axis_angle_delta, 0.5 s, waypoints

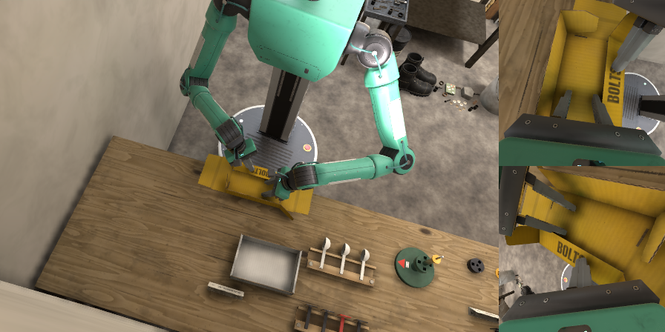R 444 15 843, 2 50 -86, 65 -66 -37, 0. L 496 102 837, 7 -51 -86, -99 -13 -1, 40. Base. Camera 1045 135 2097, -43 -9 -90, -39 92 9

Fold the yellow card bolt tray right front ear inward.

right position: -2.5 -0.4 2.7; rotation: -0.86 0.46 -0.24 0.7; gripper: 0.0
left position: -0.1 0.0 -1.4; rotation: 0.99 0.16 -0.01 0.8; gripper: 4.0
base: 0.0 0.0 0.0
